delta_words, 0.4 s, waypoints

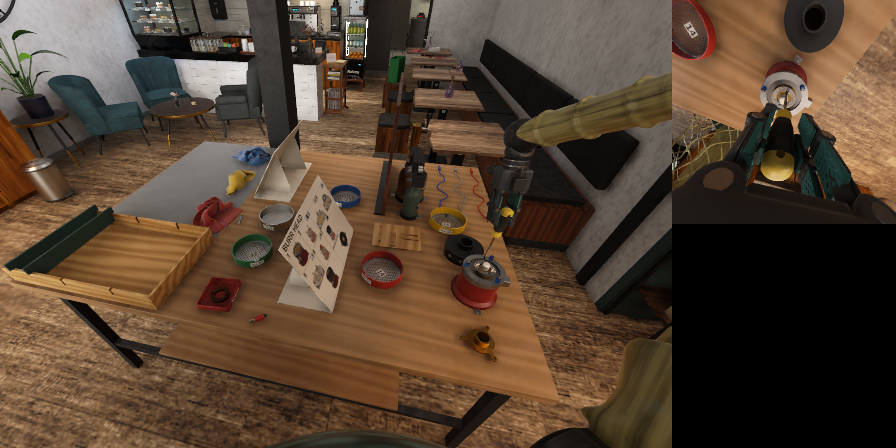R 486 515 646, 0 97 -26, 100 -1 -4, 32. Base. Head -16 40. Camera 818, 0 64 77, 100 0 0

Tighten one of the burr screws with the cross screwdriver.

R right 1 down 1 tipaway 0 close 32 B500500500 E500500
